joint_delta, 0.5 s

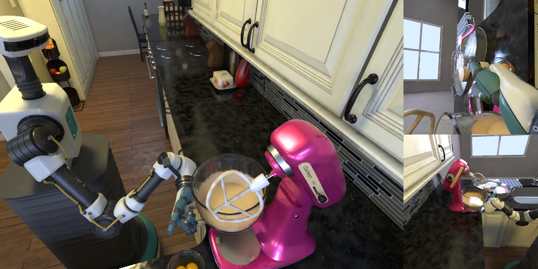R joints 26 20 112 111 108 -11, 453 -491 164, 41 -89 18, -74 -45 -51, 0, tips 54 100 78, 18 33 59, 4 41 55, -12 48 64, -30 57 73. Torso joints 325. Camera 381 -794 730, 21 76 -62, 96 -27 0

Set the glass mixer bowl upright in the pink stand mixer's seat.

R535611443633564584500t501500500i504508498m501503499r500500498l500497498
